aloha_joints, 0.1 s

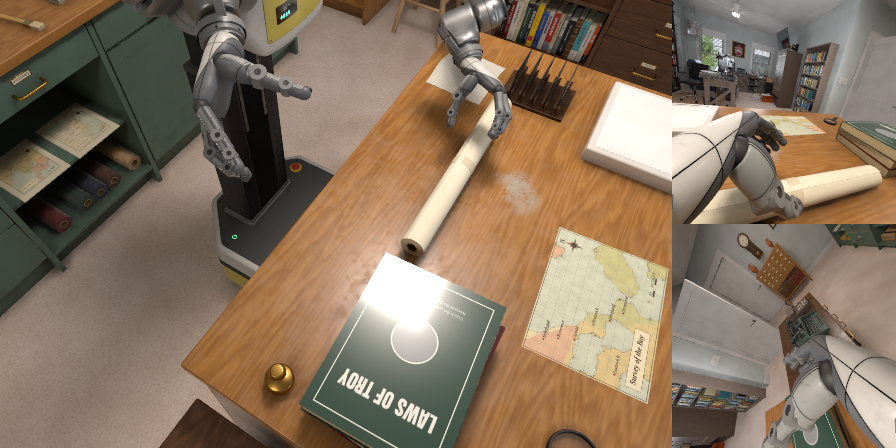R joints 46 136 -28 144 -120 73 23, 433 -487 442, 98 -12 -13, -16 -90 -40, 104, tips 9 -10 133, 25 112 135, 7 113 135, -11 113 131. L joints 37 45 -41 117 -145 45 -98, 573 1 116, 11 -75 -65, -98 0 -18, 78, tips 11 -4 134, 24 -98 135, 6 -99 135, -11 -100 131. Torso joints 743. Camera 728 -808 857, -30 48 -82, 85 53 0
[0.646, 0.785, -0.708, 2.040, -2.529, 0.782, -1.715, 0.76, 0.011, -0.004, 0.134, 0.024, -0.098, 0.135, 0.006, -0.099, 0.135, -0.011, -0.100, 0.131, 0.800, 2.372, -0.481, 2.511, -2.093, 1.270, 0.406, 1.00, 0.009, -0.010, 0.133, 0.025, 0.112, 0.135, 0.007, 0.113, 0.135, -0.011, 0.113, 0.131, 0.743]

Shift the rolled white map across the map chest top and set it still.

[0.637, 0.763, -0.722, 2.015, -2.553, 0.765, -1.721, 0.75, 0.011, -0.005, 0.134, 0.024, -0.097, 0.135, 0.006, -0.098, 0.135, -0.011, -0.098, 0.131, 0.800, 2.372, -0.481, 2.510, -2.093, 1.270, 0.405, 1.00, 0.009, -0.010, 0.133, 0.025, 0.112, 0.135, 0.007, 0.113, 0.135, -0.011, 0.113, 0.131, 0.743]
